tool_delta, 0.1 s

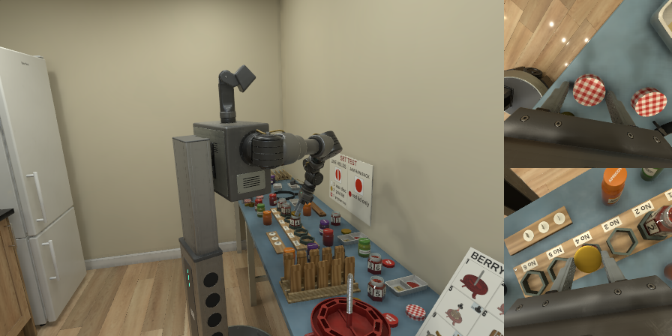R 208 588 1476, -43 90 2, 6 0 100, 48. L -65 675 1942, 0 100 0, 77 0 64, 68. Base. Camera 692, -1 22 97, 100 5 0

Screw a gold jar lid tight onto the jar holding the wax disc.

R499499505490499520488 L500500500 B500500500
